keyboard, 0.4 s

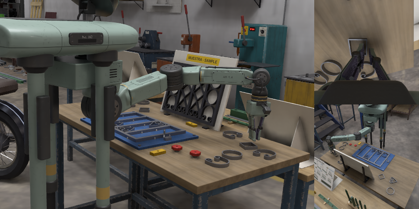R 427 468 1585, 0 100 0, 97 0 23, 13. Base. Camera 1359, 1 22 98, 100 -4 0

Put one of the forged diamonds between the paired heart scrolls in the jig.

> a1 f23
